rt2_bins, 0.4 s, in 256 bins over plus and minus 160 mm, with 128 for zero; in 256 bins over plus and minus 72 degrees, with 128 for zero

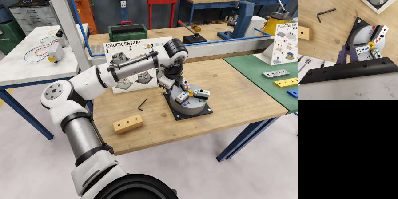R 674 -223 169, 27 -12 -96, 60 -76 26, 11. Base. Head -14 46. Camera 248 -19 578, 68 -17 -72, -24 -97 0

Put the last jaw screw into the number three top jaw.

0 132 81 128 135 151 181 255 128 128 128 128 128
